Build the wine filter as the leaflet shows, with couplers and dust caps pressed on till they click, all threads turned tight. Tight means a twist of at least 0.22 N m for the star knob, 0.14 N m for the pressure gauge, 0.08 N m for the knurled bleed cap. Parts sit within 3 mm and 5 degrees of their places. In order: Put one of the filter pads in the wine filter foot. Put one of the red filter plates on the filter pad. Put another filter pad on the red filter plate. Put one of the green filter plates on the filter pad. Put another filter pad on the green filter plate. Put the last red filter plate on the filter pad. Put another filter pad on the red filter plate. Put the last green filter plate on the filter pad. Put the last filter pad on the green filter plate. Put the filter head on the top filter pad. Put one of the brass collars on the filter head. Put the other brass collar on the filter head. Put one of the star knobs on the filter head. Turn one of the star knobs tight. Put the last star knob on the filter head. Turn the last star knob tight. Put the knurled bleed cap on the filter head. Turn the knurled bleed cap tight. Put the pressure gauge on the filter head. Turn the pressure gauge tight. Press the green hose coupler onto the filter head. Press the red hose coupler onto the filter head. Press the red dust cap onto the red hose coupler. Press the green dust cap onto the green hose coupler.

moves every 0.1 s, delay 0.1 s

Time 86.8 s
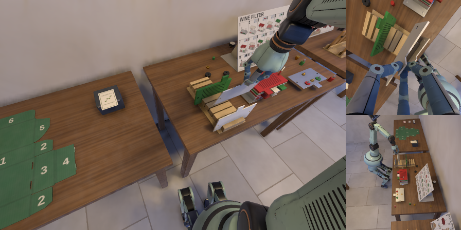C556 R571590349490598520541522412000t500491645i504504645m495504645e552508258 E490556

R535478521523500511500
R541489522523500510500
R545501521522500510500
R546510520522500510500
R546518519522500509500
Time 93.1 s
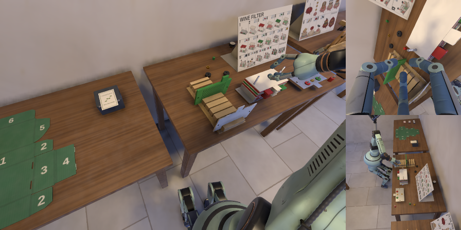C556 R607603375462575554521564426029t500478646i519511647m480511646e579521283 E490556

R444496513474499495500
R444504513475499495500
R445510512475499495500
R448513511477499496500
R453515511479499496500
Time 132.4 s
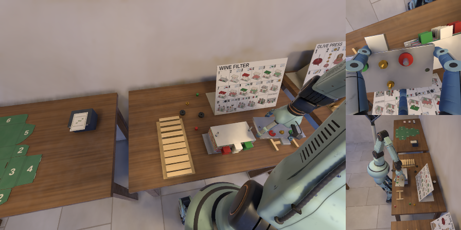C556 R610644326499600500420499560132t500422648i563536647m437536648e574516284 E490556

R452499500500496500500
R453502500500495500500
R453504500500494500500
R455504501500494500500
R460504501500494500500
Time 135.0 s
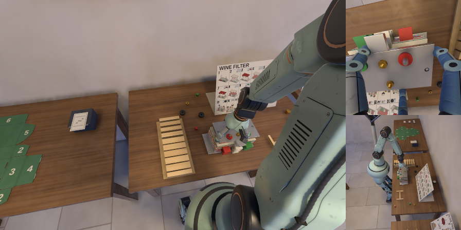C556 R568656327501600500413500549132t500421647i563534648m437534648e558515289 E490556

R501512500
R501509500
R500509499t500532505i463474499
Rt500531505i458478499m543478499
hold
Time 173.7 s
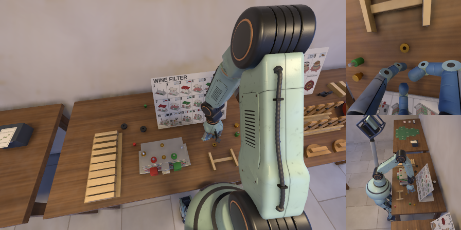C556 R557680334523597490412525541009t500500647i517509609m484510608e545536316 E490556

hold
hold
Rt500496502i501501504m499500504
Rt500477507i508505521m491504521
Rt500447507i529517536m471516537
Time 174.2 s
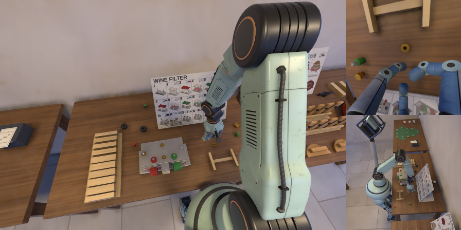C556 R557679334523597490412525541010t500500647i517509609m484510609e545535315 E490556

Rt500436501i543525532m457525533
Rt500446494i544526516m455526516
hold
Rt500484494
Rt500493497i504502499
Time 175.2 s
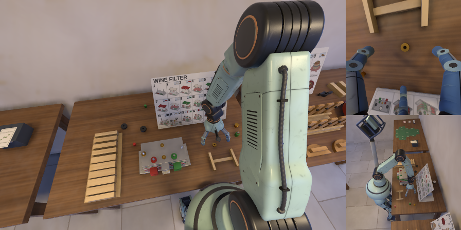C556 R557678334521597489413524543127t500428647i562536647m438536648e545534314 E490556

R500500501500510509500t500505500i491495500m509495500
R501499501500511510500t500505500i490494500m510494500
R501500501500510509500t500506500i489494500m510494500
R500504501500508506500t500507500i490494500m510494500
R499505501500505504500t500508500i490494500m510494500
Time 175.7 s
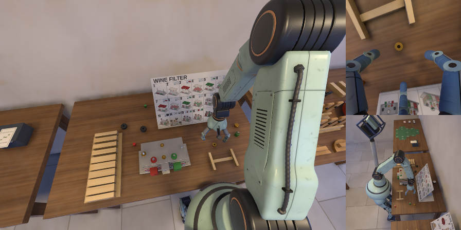C556 R556677335503599487420510559100t500438647i548528647m451528647e552533313 E490556

Rt500508500i490494495m510494496
R500501500500501500500t500508500i490494492m510494492
Rt500508500i488493487m511494488
Rt500511496i490494490m511494489
Rt500512492i491495494m510494493
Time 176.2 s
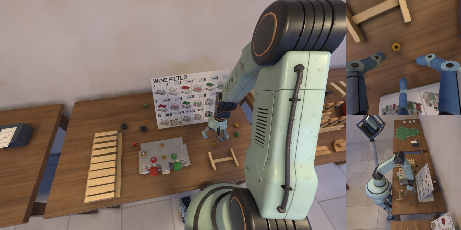C556 R556678335500599487423508563065t500451647i531518638m468519639e553534314 E490556

Rt500512489i497498498m503498497
Rt500513490i497498500m503498500
Rt500510494i498499500m502499500
Rt500507497
Rt500496504i497498499m503498499
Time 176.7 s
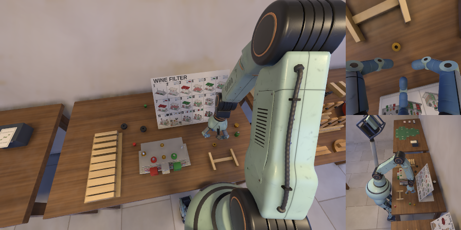C556 R556678335500599487423508563039t500471634i523513633m477514633e553534314 E490556

Rt500497502i494497497m506496497
Rt500500498i500501500m500499500
Rt500503497i502501501m498501501
Rt500505503i499500503m499501506
Rt500524508i501502515m498501515
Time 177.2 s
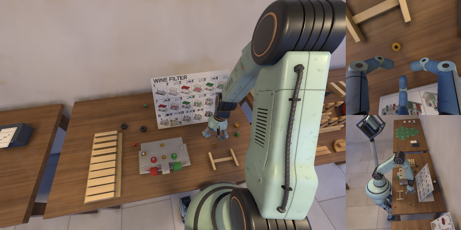C556 R556678335500599487423508563035t500471633i521512632m479512632e553534314 E490556

Rt500542506i495501520m504498520
Rt500552494i492499518m507495516
Rt500538489i491498509m508495508
Rt500523487
Rt500509494
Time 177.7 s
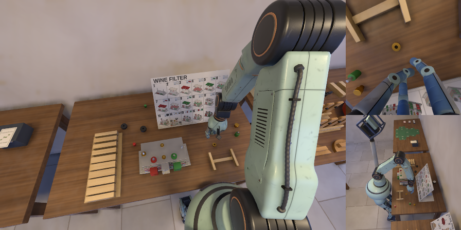C556 R556678335500599487423508563030t500525636i517514656m481510655e553534314 E490556

Rt500500501i496497497m504498497
Rt500489508i496495486m505497487
Rt500476514i500496468m503499469
Rt500471514i507500458m496503461
Rt500482507i510503468m492505468
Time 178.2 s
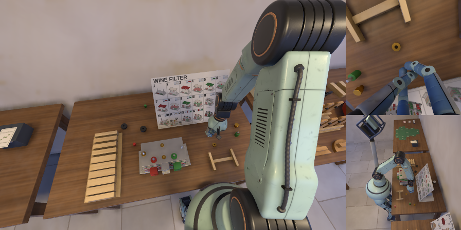C556 R556678335500599487423508563011t500522638i507506641m492504641e553534314 E490556

Rt500486506i502503483
Rt500491503i503503497m497503496
Rt500495502i501501498m498501498
R500500499
R501498494500495497500t500499500
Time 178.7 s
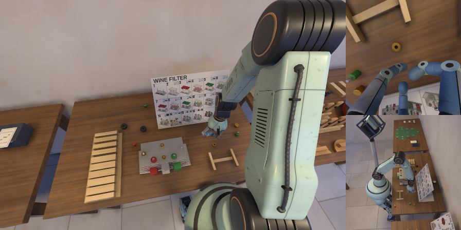C556 R556678335500599487423508563010t500501647i516509611m484509611e553534314 E490556

R503496489501490493500
R503494484500488490500
R504494481499487488500
R504495483499488490500
R503496486499490493500
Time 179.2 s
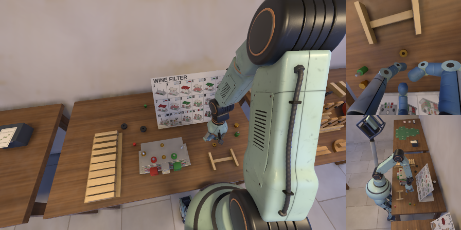C556 R558676329515598489415519549009t500500647i516509609m483509609e549531311 E490556

R502497492
R501499497500498499500
hold
R500500500
hold
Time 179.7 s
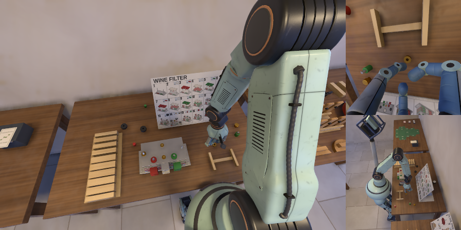C556 R559675325522597490412524541009t500500647i516509609m483509609e546530309 E490556

hold
R501509499
R503519498
R503521499499501499500
R502517499
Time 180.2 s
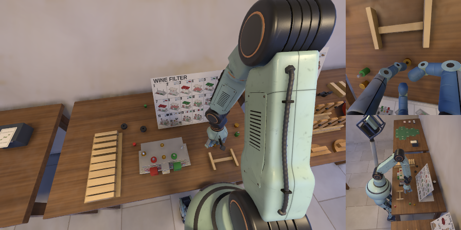C556 R560680324523597489412525541009t500500647i516509609m483509609e546533313 E490556

R501514500500500500500
R500511500
R500506500
hold
Rt500499501
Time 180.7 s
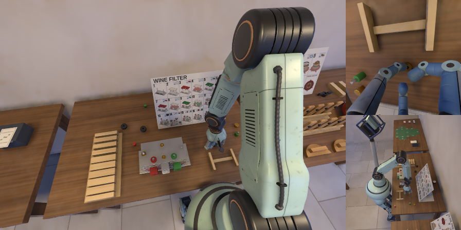C556 R560685324523597489413526541009t500501646i516509609m483509609e546538318 E490556

hold
Rt500499502
R499502500
R499500501
R499499501
R499498503t500499501
R498498508
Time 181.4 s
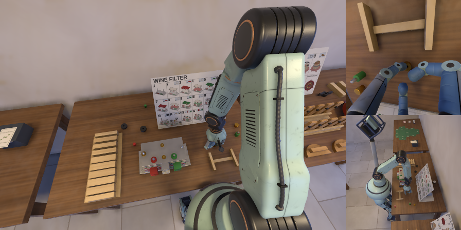C556 R560684324523597489413526541009t500500647i516509609m483509609e546537317 E490556

R496499513t500500499
R494499517
R494500517
R495500514
R497500510
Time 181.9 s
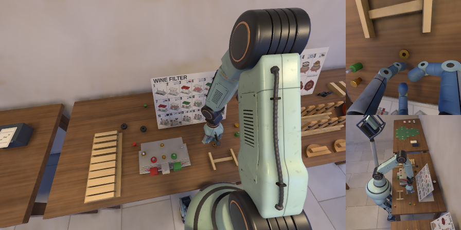C556 R557684332523597489413526541009t500500647i516509609m483509609e545538318 E490556

R498500506
hold
hold
hold
R501492500
R501485500
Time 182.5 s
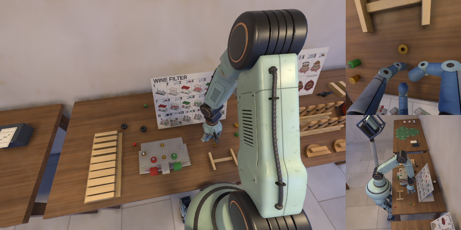C556 R557684334523597489413526541009t500500647i516509609m483509609e544539318 E490556

R500489499
hold
hold
hold
Rt500496502i501501504m500501504
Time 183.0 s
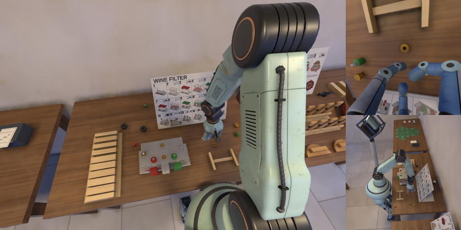C556 R557679334523597489413525541009t500500647i516509609m483509609e545536315 E490556

Rt500479507i509505521m492505521
Rt500448507i529517536m471517536
Rt500437501i543525532m457525532
Rt500446495i545526516m455526516
hold
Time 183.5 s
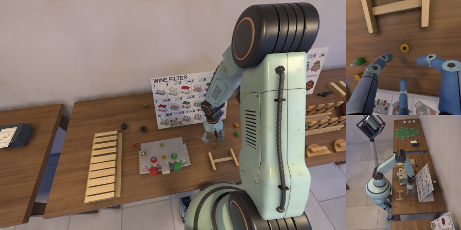C556 R557679334523597489413526541081t500452655i542524644m458524644e545536315 E490556

Rt500484494
hold
Rt500496498
R500497500501501501500t500511500i490494500m510494500
R499492501501504503500t500514500
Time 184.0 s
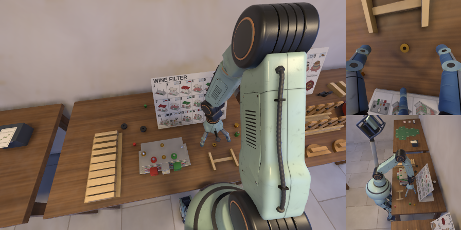C556 R557680334523597489413526541142t500419647i571541647m429541647e545536315 E490556

R499492502501507505500i492495499m508495499
R500497502501509508500t500506499i492496499m508495499
R500501502500510509500t500504499i491495499m509495499
R500500502500511510500t500505500i490495500m510495500
R500500501500510508500t500506500i490494500m510494500
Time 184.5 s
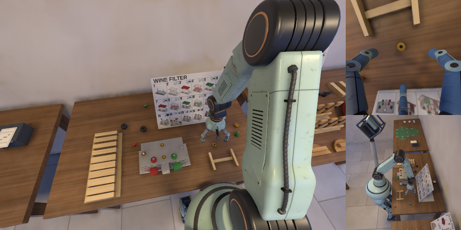C556 R556677335511599488417515553113t500435646i555532647m445532647e549533313 E490556

R500502500500508506500t500507500i490494500m511494500
R499504500500505504500t500508500i490494500m510494500
Rt500508500i490494497m510494497
R500501500500501500500t500508500i490494493m510494493
R500500500t500508500i490494489m511494488
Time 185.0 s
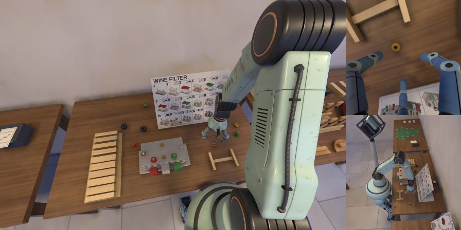C556 R555678335499599488423507563082t500446646i540523646m460523646e553534314 E490556

Rt500510498i489494489m511494489
Rt500512493i490494493m510494493
Rt500512490i496498497m503498497
Rt500512489i498499499m504498499
Rt500510493i497498500
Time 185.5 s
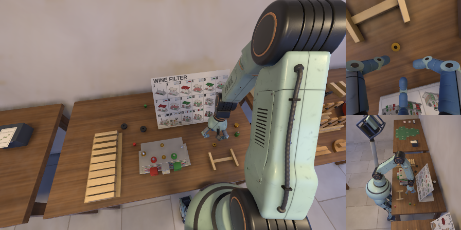C556 R555678335499599488423508564047t500463640i525515633m475514633e553534314 E490556

Rt500508496i497498500
Rt500500502i497498499m502499499
Rt500497502i495497497m505497498
Rt500499499i500500499m500499500
Rt500503498i501500501m499500502
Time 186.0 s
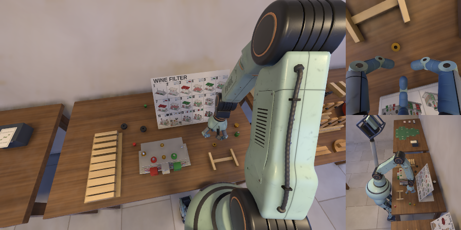C556 R555678335499599488423508564036t500470635i521512632m479512632e553534314 E490556

Rt500512504i500501509m499500509
Rt500530508i496500517m503498517
Rt500545503i492499519m506496518
Rt500549492i493500514m506496514
Rt500534488i493499506m506496506
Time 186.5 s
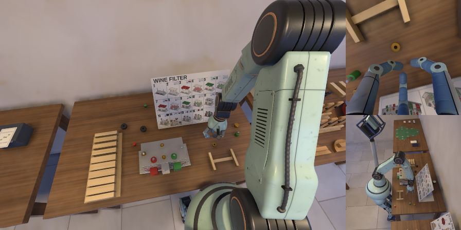C556 R555678335499599488423508564017t500499642i520514649m479512649e553534314 E490556

Rt500519488
Rt500502498i496498500
Rt500495504i496496495m504498495
Rt500486510i496495482m505498482
Rt500474514i501497464m503499464
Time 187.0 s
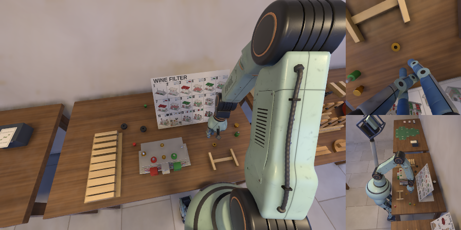C556 R555678335499599488423508564026t500530632i512511654m486507654e553534314 E490556

Rt500472513i507501460m497502460
Rt500479509i508504472m493505475
Rt500484507i499502484m498505485
Rt500495501i503502497m497503495
Rt500498500i502501498m498502497
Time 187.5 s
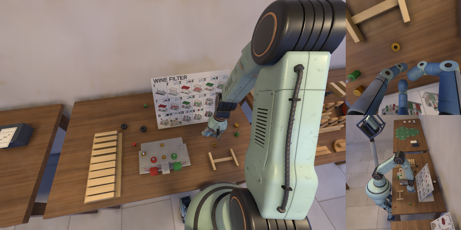C556 R555678335499599488423508564007t500502647i515508610m486508612e553534314 E490556

R500500499500498499500
R501498495500494496500
R502496490500490492500m499500499
R503495484500487489500
R504494481499486488500
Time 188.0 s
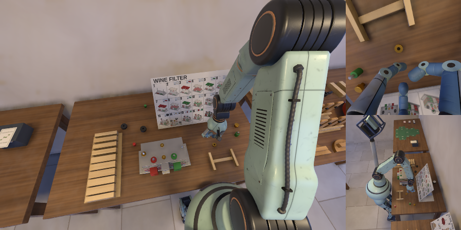C556 R556677333506599488419512557009t500500647i517509608m484510609e551533313 E490556

R505493482499488491500
R505495485499492494500
R503498492499496497500
hold
R500500500500500500500
